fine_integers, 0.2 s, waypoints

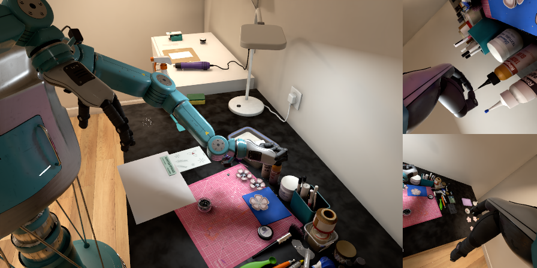R 404 71 443, 0 0 -100, 100 0 0, 96, tips 15 -12 123, 21 106 124, 4 106 125. L 654 542 170, 40 91 -8, -92 39 -8, 0, tips 18 -37 106, 19 -52 109, 7 -44 69. Camera 771 -201 754, -40 69 -60, 87 50 0
40360,7069,44272,-22208,-22215,5,9600,1500,-1199,12308,2123,10561,12426,403,10630,12534,65375,54232,16960,-9997,13967,8123,0,1776,-3685,10646,1949,-5176,10858,663,-4355,6870

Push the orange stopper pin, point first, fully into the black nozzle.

40355,7083,44271,-22215,-22210,0,9600,1500,-1198,12309,2123,10560,12426,403,10630,12534,65374,54233,16548,-10010,14055,8141,0,1835,-3938,10525,1991,-4885,10677,659,-4352,6920
